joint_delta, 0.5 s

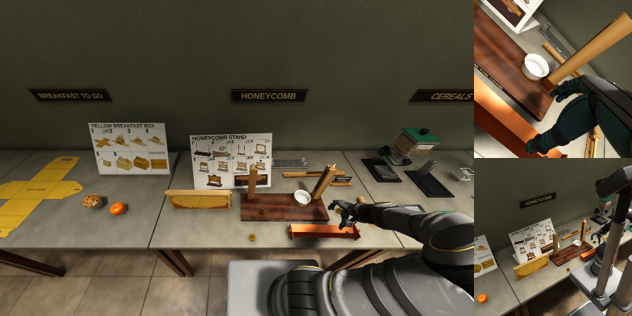R joints 99 25 46 127 29 22 -82, 330 -238 140, -8 5 -100, 100 0 -8, 72, tips 12 -3 105, 20 81 106, 5 82 105. Torso joints 589. Base. Head 0 45. Camera 18 161 784, 71 0 -71, 0 -100 0

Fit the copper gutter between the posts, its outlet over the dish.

R501499501501501500499499t500500500i500500500m500500500 B488514500 E500500
